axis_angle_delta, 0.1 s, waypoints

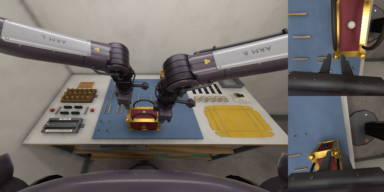R 360 -83 152, 0 0 -100, -99 11 0, 24. L 435 81 152, 1 0 -100, -99 12 -1, 24. Base. Head 0 50. Camera 133 0 587, 64 0 -77, 0 -100 0

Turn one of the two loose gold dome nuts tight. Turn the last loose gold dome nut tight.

right position: 0.0 0.0 1.1; rotation: 0.00 0.00 1.00 28.0
left position: 0.0 0.0 1.0; rotation: 0.00 0.00 1.00 27.8; gripper: 2.3
base: 0.0 0.0 0.0
